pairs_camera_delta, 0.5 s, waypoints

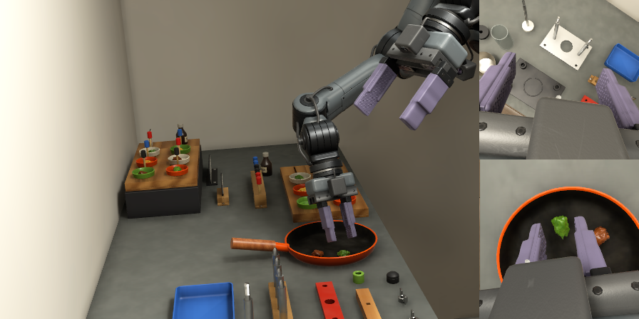R 212 156 1512, 20 97 -13, -95 16 -27, 35. L 204 -68 1002, -58 81 -7, -44 -24 86, 94. Base. Camera 673, -7 -95 -30

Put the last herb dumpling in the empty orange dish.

R: position x=+6 y=+29 z=+1 rotation rx=+0.0 ry=+0.5 rz=+0.0 grip=-7 | L: position x=+0 y=+0 z=+0 | base forward=+0 left=+0 turn_left=+0.0
